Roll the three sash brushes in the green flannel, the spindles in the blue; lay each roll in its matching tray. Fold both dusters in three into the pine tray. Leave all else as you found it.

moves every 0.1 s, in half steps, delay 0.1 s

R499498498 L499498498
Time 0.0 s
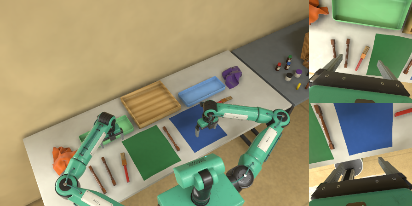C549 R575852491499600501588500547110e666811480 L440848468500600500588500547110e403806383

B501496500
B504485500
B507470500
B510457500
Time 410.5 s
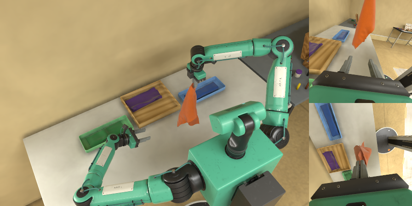C549 R554780515500600501547500412002e646711508 L490843481584531545548500412051e430801367

hold
hold
hold
hold
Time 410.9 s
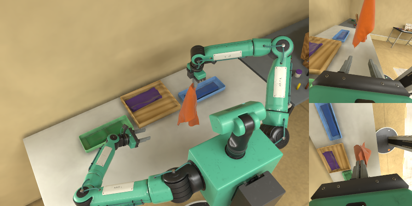C549 R554780515500600501547500412002e646711508 L490843481584531545548500412051e430801367

hold
hold
hold
hold
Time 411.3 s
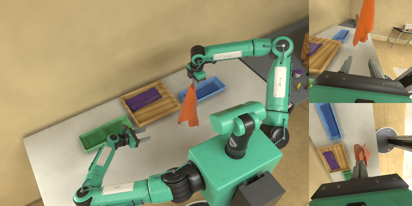C549 R554780515500600501547500412002e646711508 L490843481584531545548500412051e430801367

hold
hold
hold
hold
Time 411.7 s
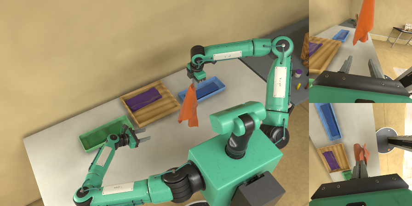C549 R554780515500600501547500412002e646711508 L490843481584531545548500412051e430801367

R502498499500506500500 L504496499500498500500
R502498499500514500500 L506494500
R499498498500522500500 L510492499502496499500e505514494
R499498498501528502500 L512490498502494499500e505516490
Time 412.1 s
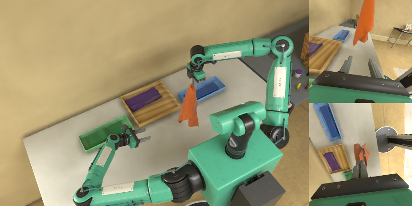C549 R554780515501600500539500408002e645711508 L491842481583530547549500413051e430801366

R498498499501532502500 L511490496502492499500e503508491
R500498500500532500500 L510488499502492499500
R500498500500532500500 L513490500501494498500
R498498501500534500500 L513490500501494498500
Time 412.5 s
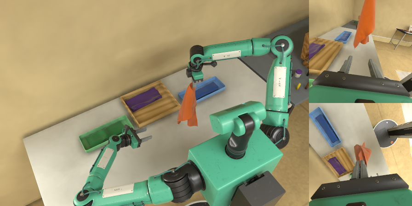C549 R553780515501600500519500402002e644708506 L492841481581529551553501415051e430802363

R498498501500534500500 L513490500500492500500e502506493
R498498501500532500500e488486489 L512490498500494500500e504510493
R499498498501532502500 L510490499502494499500
R499498498502532501500 L512490498502494499500
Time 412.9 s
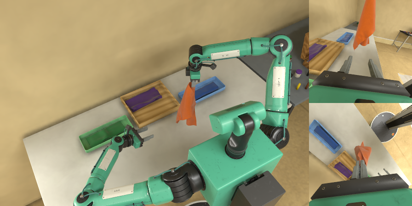C549 R552780516501600500495500400002e642706504 L494839481579528555557500418051e431803361

R500498500502532499500 L512490498502492499500
R498498501500532500500 L512490498502492499500
R498498501500534500500e490502503 L510490499501494498500
R498498499500534500500e495510510 L511490501501494498500
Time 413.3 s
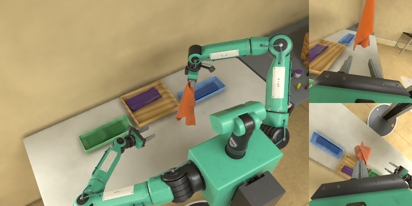C549 R551780516500600500472500404002e641704502 L496837481576527560562501421051e431802360

R500500500501532502500 L513490500502492499500
R500500500501532502500 L514490498500494500500
R499498498500532500500 L512490498500494500500
R498498499500532500500e490504503 L510488499502492499500
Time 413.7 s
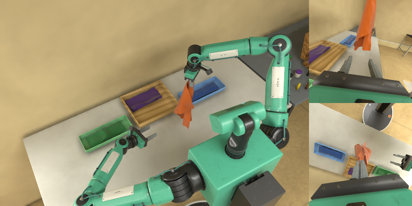C549 R550780516500600500447500415002e640704502 L498836481573526564566501425051e431802359

R498498499500532500500e495512512 L510490499502492499500
R498498501500532500500 L512490498502494499500
R500498500500532500500 L513490500502494499500
R498498501501532502500 L512490498501494498500
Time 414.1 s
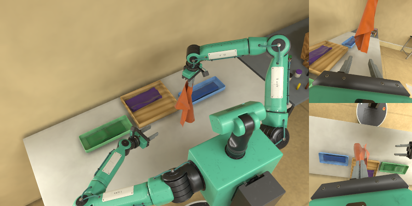C549 R548780516500600499428500430002e639704502 L500834481569525568570501428051e431801358

R498498499502532501500e493504504 L512490498501494498500
R498498499500534500500e495514512 L510490499502492499500
R500500500500534500500 L513490500502492499500
R501500502500532500500 L513490500500494500500
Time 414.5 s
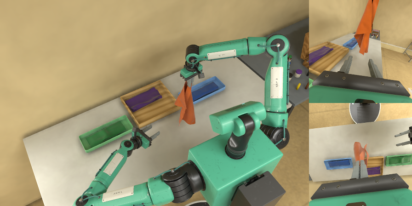C549 R547780516500600499415500447002e638705503 L502832481566523571573501432051e431801357

R499498498500532500500 L512488498500494500500
R498498499500532500500 L510488497502494499500
R498498499502532499500e491502505 L510490497502492499500
R498498501502532499500e496512514 L512490498501492498500
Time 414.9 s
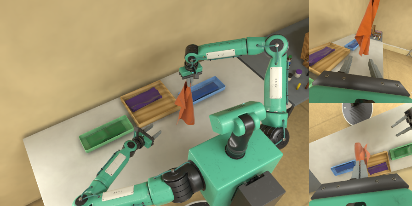C549 R546780516500600500404500471002e636703502 L504830481562522575577501436051e430799357

R500498500500532500500 L513490500502494499500
R500500500500532500500 L513492500502494499500
R498498499501534502500 L512490498502494499500
R498498499501532502500e492504502 L510490497500494500500
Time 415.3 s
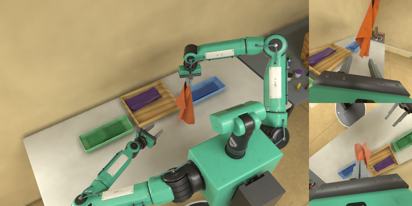C549 R545780516500600500400500495002e635703501 L506829481559521578580501440051e430798358

R498496501500532500500e495512512 L510488499500492500500
R501498502500532500500 L513490500502492499500
R500500500500532500500 L513492500501494498500
R499498498500532500500 L512492498501494498500
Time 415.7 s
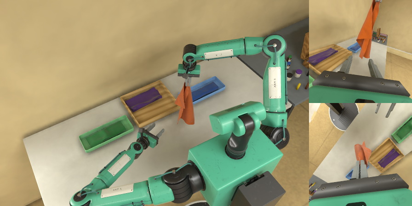C549 R544780517500600499401500516002e634704502 L507827481555520581582501443051e429794360

R497496497502532499500e493504504 L511488496502494499500
R498498499502534499500e496514514 L512488498500494500500
R498500501500534500500 L513490500500492500500
R501500502501532502500 L513490500502492499500
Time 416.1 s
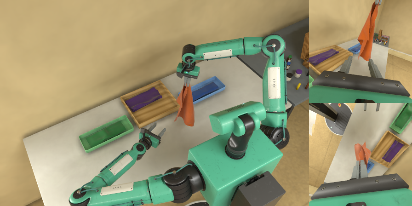C549 R543780517500600500409501542002e633704502 L509825481551519584586500448051e428790362

R500498500501532502500 L512490498502494499500
R499496496500532500500e492502502 L511490496502494499500
R498498499500532500500e493512512 L510490499502494499500
R498500501500532500500 L510492499499494498500
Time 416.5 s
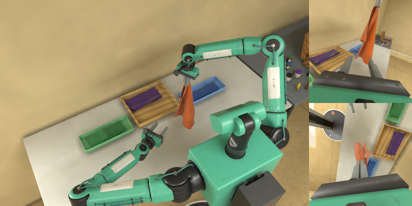C549 R542780517500600500422500562002e632704502 L511823481547518587588501452051e428789364

R501500502500526500500 L510492499499494498500
R502498499500518500500 L508492498
R501496498
R501496498500504500500
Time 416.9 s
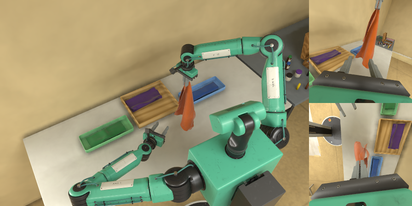C549 R542780517500600499431501572002e632703501 L512822481545517588589500455051e427788366

hold
hold
hold
L504498499
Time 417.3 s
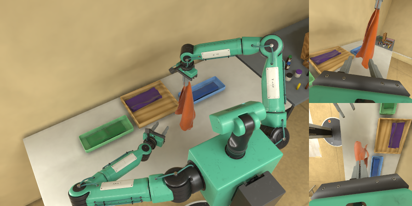C549 R541780517500600499432501573002e631703501 L512822481545517588589499455051e427789366

hold
L504498499
hold
hold
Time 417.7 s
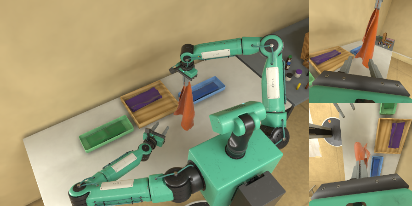C549 R542780517500600499432501573002e631703501 L512822481545517588589500455051e427789366

hold
hold
hold
hold
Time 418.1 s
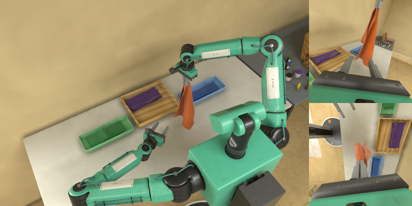C549 R542780517500600499432501573002e631703501 L512822481545517588589500455051e427789366

hold
hold
hold
hold
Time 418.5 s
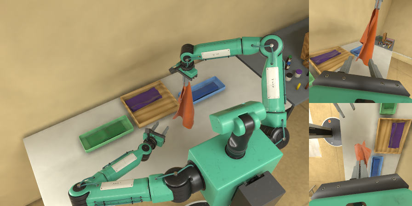C549 R542780517500600499432501573002e631703501 L512822481545517588589500455051e427789366

hold
hold
hold
hold
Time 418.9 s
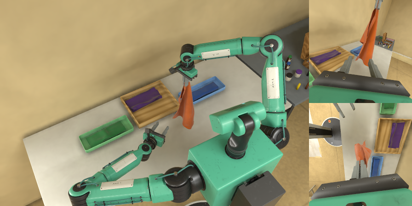C549 R542780517500600499432501573002e631703501 L512822481545517588589500455051e427789366

hold
hold
hold
hold
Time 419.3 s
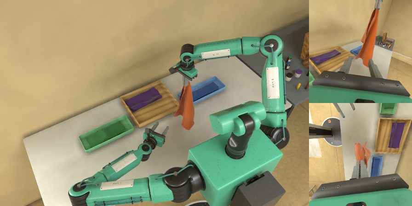C549 R542780517500600499432501573002e631703501 L512822481545517588589500455051e427789366

hold
hold
hold
hold
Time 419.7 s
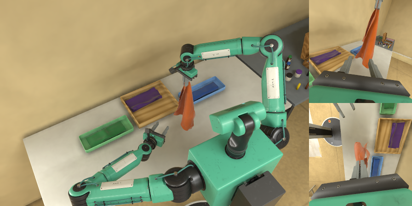C549 R542780517500600499432501573002e631703501 L512822481545517588589500455051e427789366

hold
hold
hold
hold
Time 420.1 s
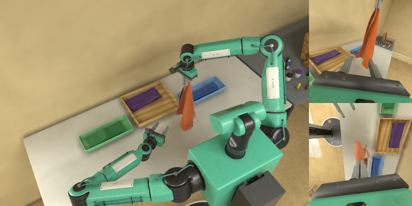C549 R542780517500600499432501573002e631703501 L512822481545517588589500455051e427789366

hold
R506494500501496502500 L503500503502502499500
R508490500501492502500 L505504509502508499500
R513486500500488500500 L507508517502514499500
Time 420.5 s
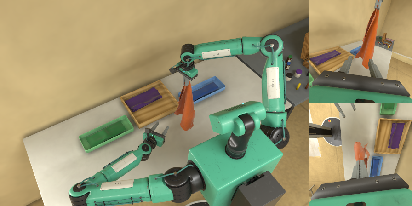C549 R542778517500600499429500570002e632703502 L512823482548516586587500451051e428790366

R515482502500484500500 L506508521502518499500
R515480502500482500500 L505510522502518499500
R515480502502482499500 L505512522502518499500
R515478502502482499500 L506512521501520498500
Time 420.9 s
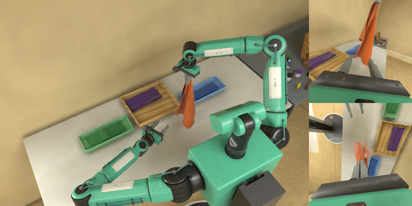C549 R545775518500600500420500560002e636704502 L513826487560515579580500440051e430799367

R515478500500482500500 L505512522501520498500
R515480500500482500500 L505512522502518499500
R515482502500482500500 L505510522504518499500
R516480504500482500500 L504510520503518497500
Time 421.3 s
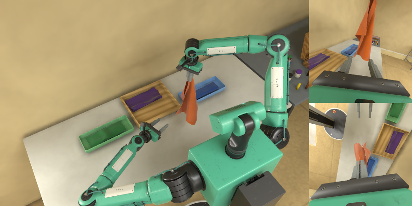C549 R547771518500600500414500551002e639704502 L513828491569513571572500430051e434814369

R515480502500482500500 L504510520503518497500
R515480500500482500500 L506510521502520499500
R515480500500482500500 L506510521502520499500
R515478502500482500500 L505510522504518499500
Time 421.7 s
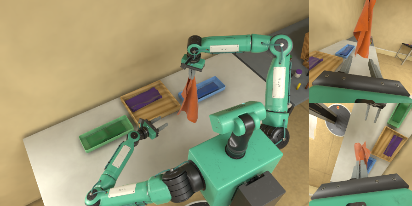C549 R550767519500600500408500539002e642705503 L514831496579511560561500421051e438822375

R513480502500484500500 L504512520501518498500
R511484501500486500500 L503508516501516498500e509512537
R508488500500490500500 L501504510502510499500e506506527
R506492498500494500500 L501502504
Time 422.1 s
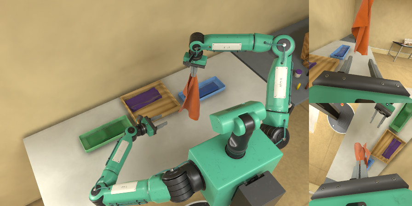C549 R552764520500600500404500529002e644705503 L514833500585509551551500414051e440825382

L502500499500502500500
hold
hold
hold
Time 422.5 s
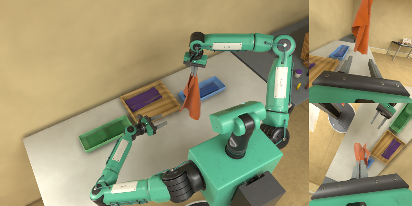C549 R552763520500600500404500528002e644705503 L514833500586509551551500414051e441826382

hold
R504498499
hold
hold
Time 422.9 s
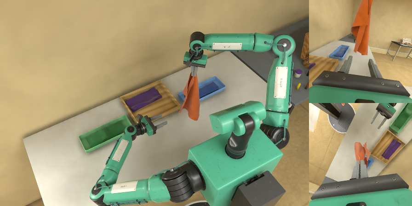C549 R552763520500600500404500529002e644705503 L514833500586509551551500414051e441825382

hold
hold
hold
hold
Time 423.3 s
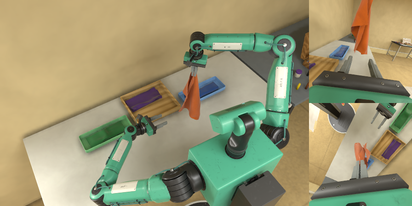C549 R552763520500600500404500529002e644705503 L514833500586509551551500414051e441825382

hold
hold
hold
hold
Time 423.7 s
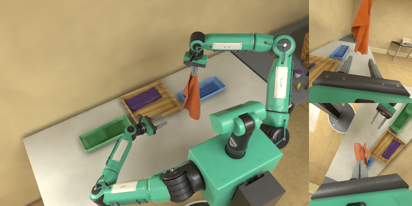C549 R552763520500600500404500529002e644705503 L514833500586509551551500414051e441825382

hold
hold
hold
hold
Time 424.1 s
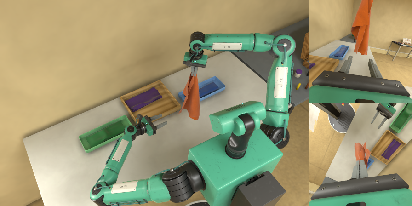C549 R552763520500600500404500529002e644705503 L514833500586509551551500414051e441825382

hold
hold
hold
hold
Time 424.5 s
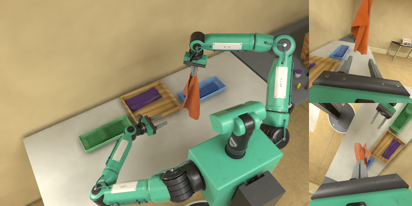C549 R552763520500600500404500529002e644705503 L514833500586509551551500414051e441825382

hold
hold
hold
hold
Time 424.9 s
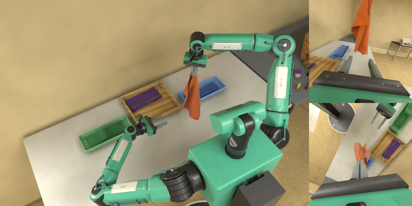C549 R552763520500600500404500529002e644705503 L514833500586509551551500414051e441825382

hold
hold
L512502507500498500497
L522508518
L535514531502498499500
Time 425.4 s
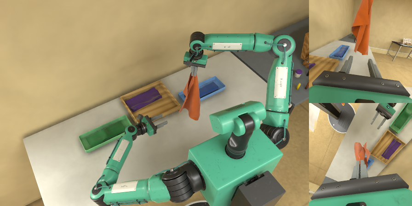C549 R552763519500600500404500529002e644705503 L516834502585508551551500414048e442827384

L543516539501496498497
L548518540501494498500e526524544
L548518540501494498500e527520546
L550514539e527520548
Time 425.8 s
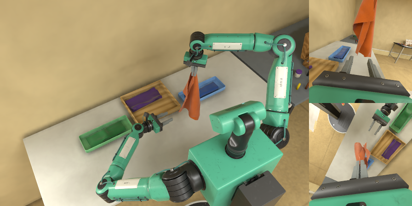C549 R552763520500600500404500529002e644705503 L525838510584506554554500416045e447832393

L553510538502498499496e528518550
L555506537
L552504534
L544502526
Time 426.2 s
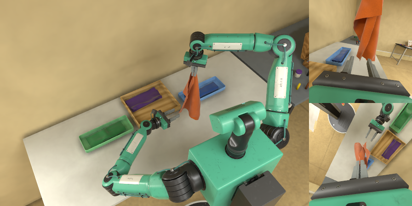C549 R552763520500600500404500529002e644705503 L536840519584505555555501416041e453835403

L531500518
L519498507
hold
hold
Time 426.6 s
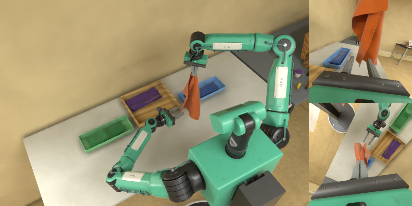C549 R552763520500600500404500529002e644705503 L540840521583505555555501416041e455836407

L499498498
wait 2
L506502505500500500487
L511506509
hold
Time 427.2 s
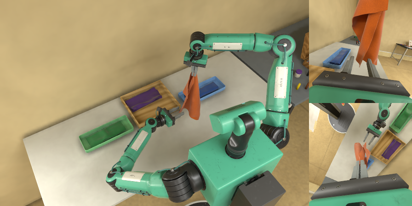C549 R552763520500600500404500529002e644705503 L541841523583505555555500416028e456836408

L504502501
hold
hold
hold
